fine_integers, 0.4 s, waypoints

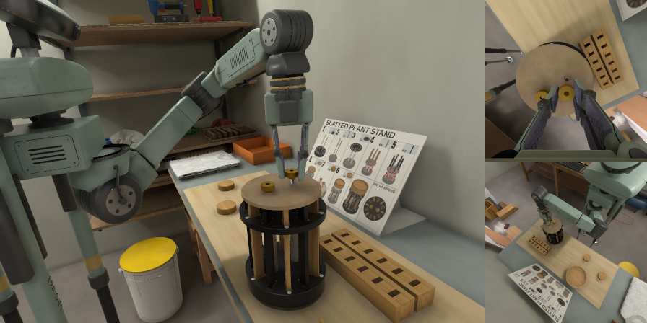R 600 -180 1084, 0 0 -100, 90 -43 0, 25. Base. Camera 382 -645 1272, 24 92 -31, 96 -28 -9
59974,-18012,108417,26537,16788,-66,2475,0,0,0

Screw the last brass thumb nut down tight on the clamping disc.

60429,-16967,108225,26542,16786,-69,0,-14,-31,-1
